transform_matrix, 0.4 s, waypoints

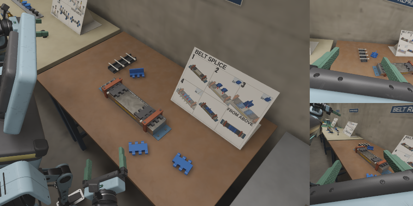R 366 -265 1116, 33 94 -7, 88 -28 37, 110. L 332 444 1218, 95 7 -29, 7 -100 -2, 110. Base. Camera 353 -641 1789, 30 57 -76, 88 -47 0
right matrix: -0.332 0.883 0.333 0.366 0.188 -0.284 0.940 -0.265 0.924 0.375 -0.071 1.116; gripper: 0.110
left matrix: 0.294 0.069 0.953 0.332 -0.003 -0.997 0.073 0.444 0.956 -0.025 -0.293 1.218; gripper: 0.110
base: 0.000 0.000 0.000

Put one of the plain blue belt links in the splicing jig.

right matrix: -0.334 0.882 0.333 0.364 0.187 -0.285 0.940 -0.266 0.924 0.377 -0.070 1.117
left matrix: 0.292 0.069 0.954 0.329 -0.004 -0.997 0.073 0.443 0.956 -0.025 -0.291 1.219
base: 0.043 0.024 0.029
